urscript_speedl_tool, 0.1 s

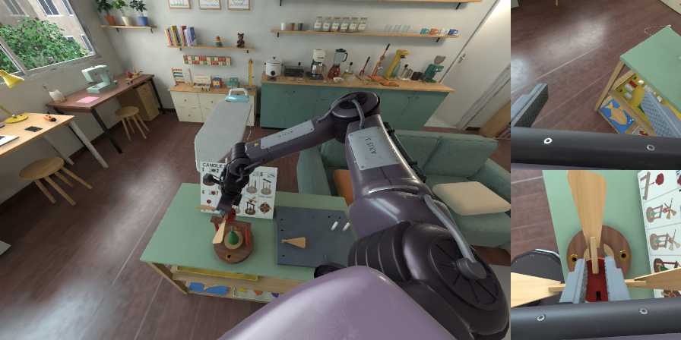R -116 575 380, -30 95 6, 19 0 98, 20. L -411 526 -156, -45 56 70, 78 -13 61, 110. Base. Head -34 43. Camera 873, 1 69 73, 100 -2 0

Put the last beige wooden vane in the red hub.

speedl(in_tool([-0.053, 0.008, -0.137, 0.00, 0.00, 0.00]), a=5) # right
rq_move(208) # right
speedl(in_tool([-0.001, -0.004, -0.002, 0.00, 0.00, 0.00]), a=5) # left
rq_move(0) # left
set_base([0.000, 0.000, 0.00])
set_head([0.00, 0.00])
